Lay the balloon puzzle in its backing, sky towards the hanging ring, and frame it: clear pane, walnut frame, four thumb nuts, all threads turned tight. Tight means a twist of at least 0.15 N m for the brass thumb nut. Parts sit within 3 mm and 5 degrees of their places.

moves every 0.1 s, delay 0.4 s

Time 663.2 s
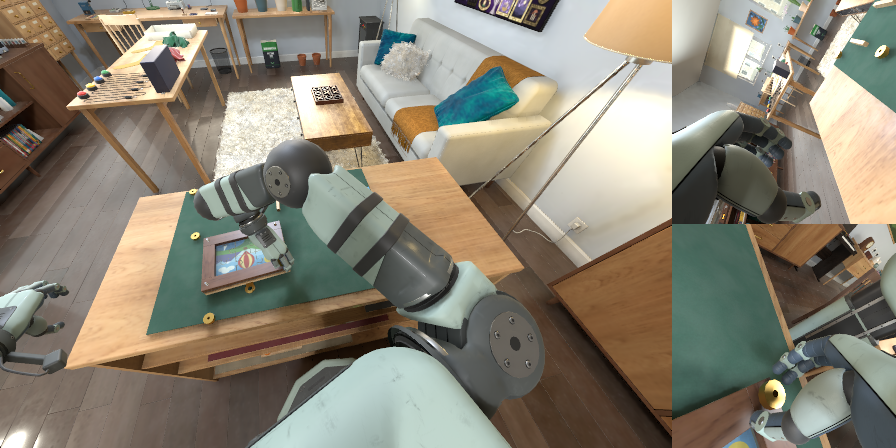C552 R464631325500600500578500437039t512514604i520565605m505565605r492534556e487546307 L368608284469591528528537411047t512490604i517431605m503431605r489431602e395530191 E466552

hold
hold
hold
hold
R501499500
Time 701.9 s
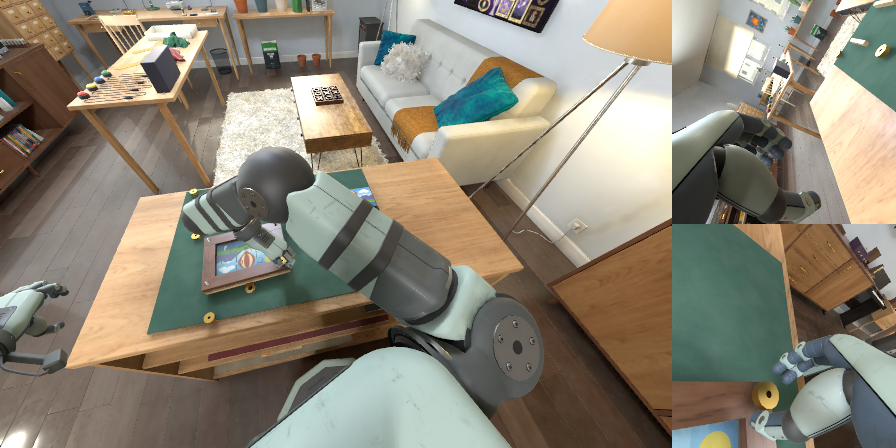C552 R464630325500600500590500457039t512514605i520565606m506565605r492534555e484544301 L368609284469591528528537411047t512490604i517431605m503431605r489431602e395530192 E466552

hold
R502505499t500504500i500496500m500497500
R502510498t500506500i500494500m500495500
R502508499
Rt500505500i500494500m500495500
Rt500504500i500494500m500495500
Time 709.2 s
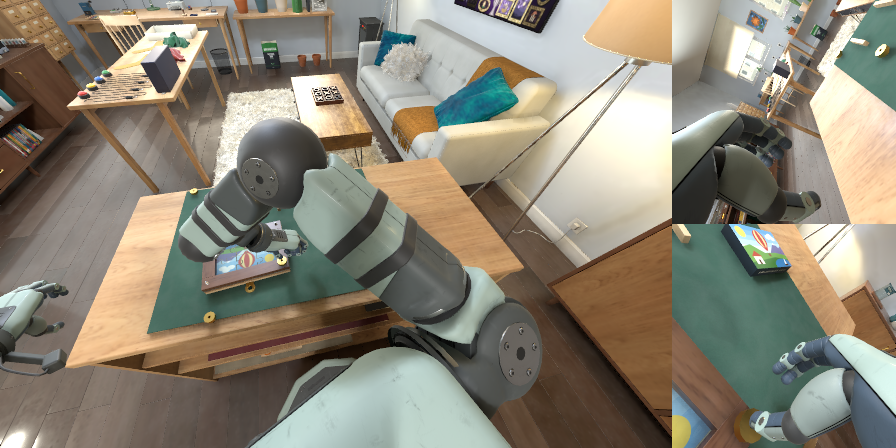C552 R470628328500600500588500547039t512513604i520566606m505565605r492534555e488535299 L368608284469591528528537411047t512490604i517431605m503431605r489431602e395530192 E466552

R494499495499445500500e524484510
R495499496500446501500e531488520
R497500498500448501500e537491525
R499500499500452500500e536489517
R501499500500455500500e531489509
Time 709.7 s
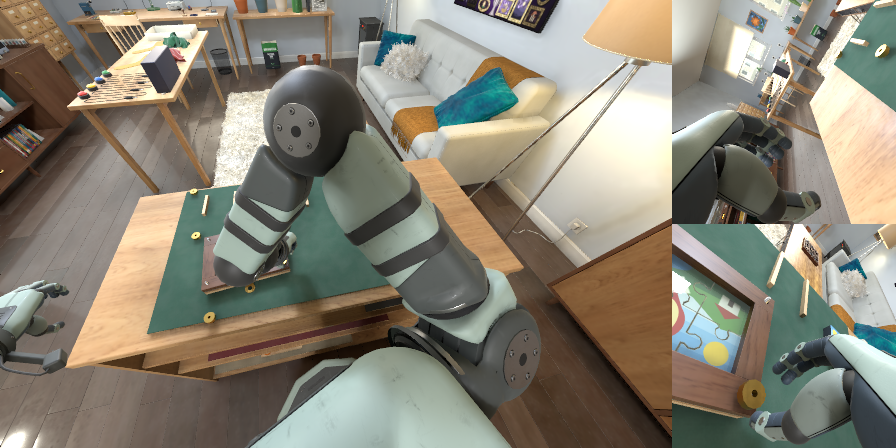C552 R466629325501600499503501600039t512513604i520566606m505565605r492534555e497525300 L368608284469591528528537411047t512490604i517431605m503431605r489431602e395530192 E466552

R501498500499456501500e530494513
R500498500499455501500
R500499501500455501500
R501500501500451500500
R501500500500446500500
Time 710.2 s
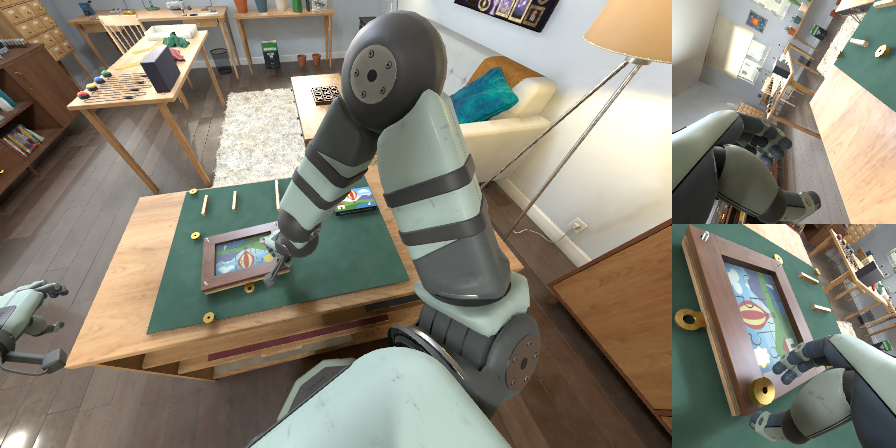C552 R464629324501600500422501563039t512513604i520566606m505565605r492534555e514518308 L368608284469591528528537411047t512490604i517431605m503431605r489431602e395530192 E466552

R500499499499444500500
R500499499499443500500
R501500499500443500500
R501500499500444501500
R501499499499444500500
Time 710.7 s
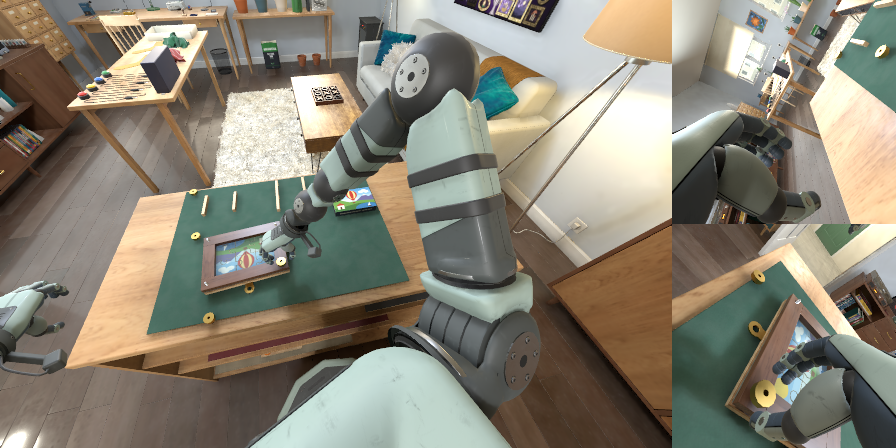C552 R464629324500600500403500476039t512513604i520566606m505565605r492534555e528524320 L367608284469591528528537411047t512490604i517431605m503431605r489431602e394530191 E466552

R502499499499444500500
R502500499500444500500
R502500499500449500500
R501499498500470499500
R502499499
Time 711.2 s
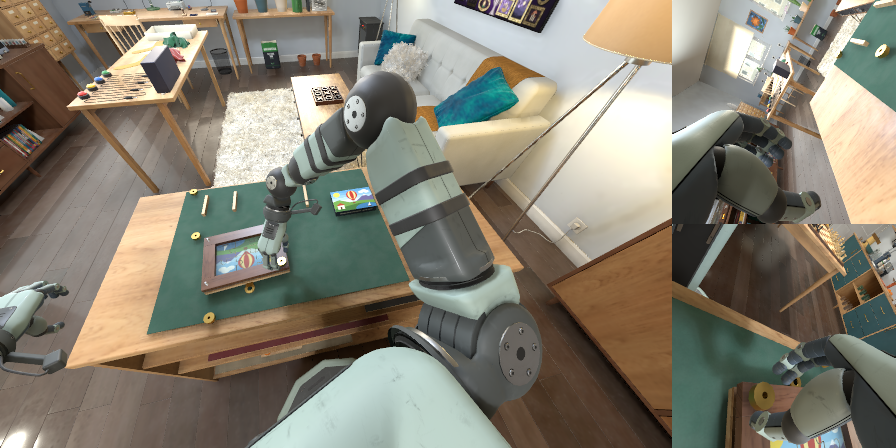C552 R464628324500600500473500404039t512513604i520566606m505565605r492534555e515533322 L368609284469591528528537411047t512490604i517431605m503431605r489431602e394530191 E466552

hold
hold
R501500500500500500500
hold
R501502499
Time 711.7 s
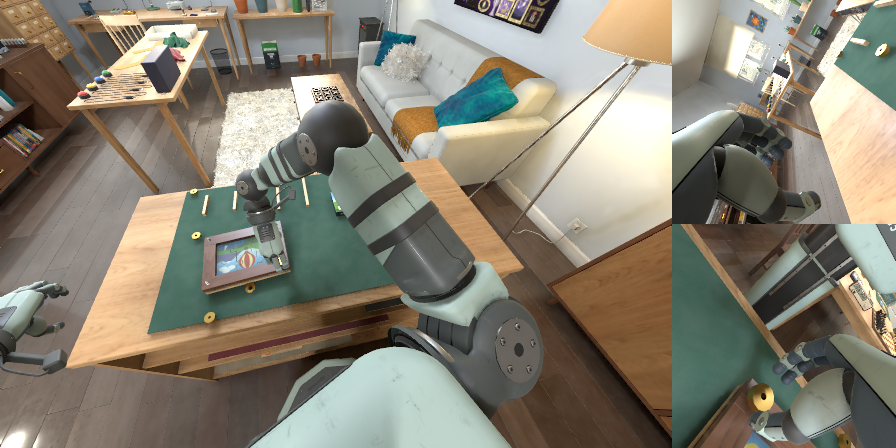C552 R464629325500600500531500405039t512513604i520566606m505565605r492534555e500539317 L368609284469591528528537411047t512490604i517431605m503431605r489431602e395530192 E466552

R501506499i500498500m500499500
R501509499t500504500i500495500m500496500
R500510500t500505500i500494500m500495500
R500507500i500493499m500495500
Rt500504500i500493500m500495500
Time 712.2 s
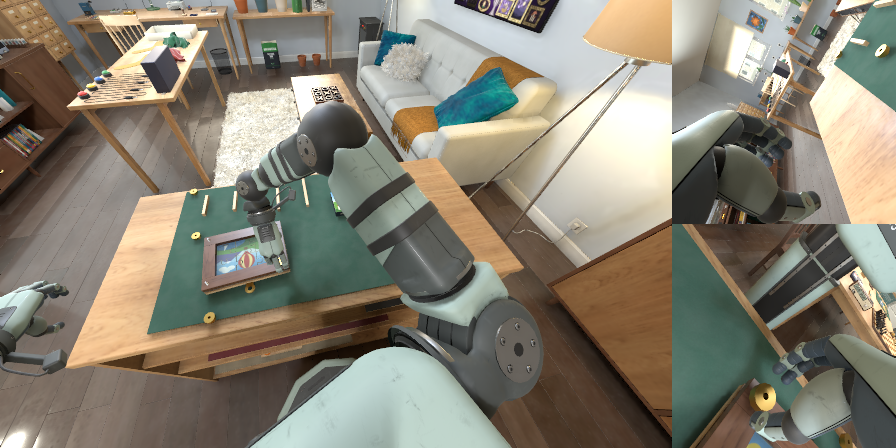C552 R464629324500600500531500405039t512513604i520566606m505565605r492534555e500539317 L368609284469591528528537411047t512490604i517431605m503431605r489431602e395530192 E466552

R501500499t500504500i500494500m500495500
Rt500504500i500495500m500495500
Rt500504500i500499500m500494500
Rt500505500m500494500
Rt500501499i500497499m500499499
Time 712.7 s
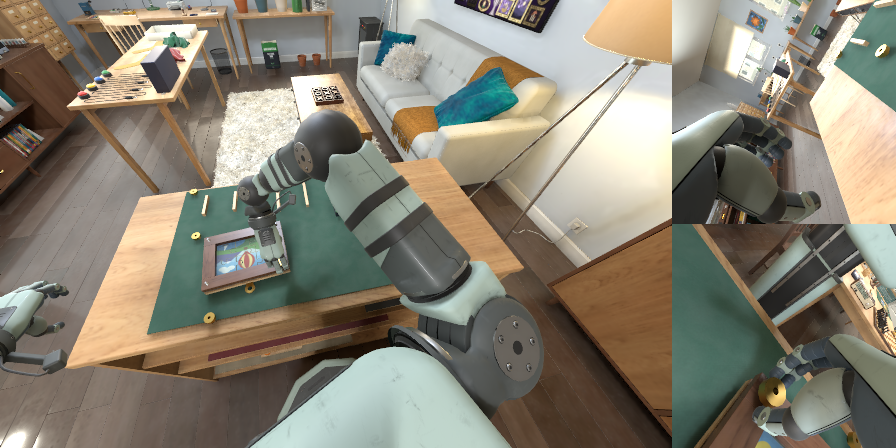C552 R464633324500600500531500405026t512519604i520557606m505559605r492534555e499542317 L368609284469591528528537411047t512490604i517431605m503431605r489431602e395530191 E466552

Rt500505498i499494498m500498498r500500499
Rt501509498i499492498m500496498r500500497
Rm500495498
R501500500500505500500
R501500500500525500500r500500498
R502500500500544501500r500500498
R502499500500553501500t501510497r500500498
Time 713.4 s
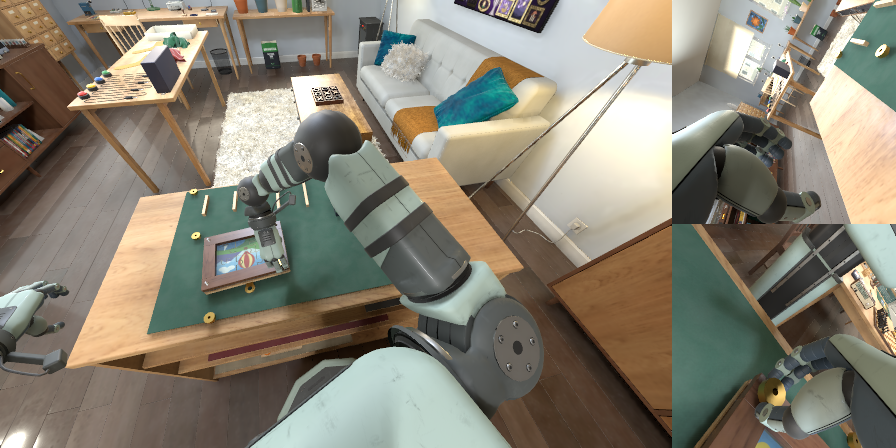C552 R463633324500600500531500405020t513522604i520554605m505554605r492534554e498542317 L368609284469591528528537411047t512490604i517431605m503431605r489431602e395530192 E466552

R501500500500554500500r500500498
R501500500501554500500t502511497i498493498m500495498r500500498e537485508
R501500500501553500500r500500498
R501500500500554500500t503512497r500501498
R501500501500554500500i499492498
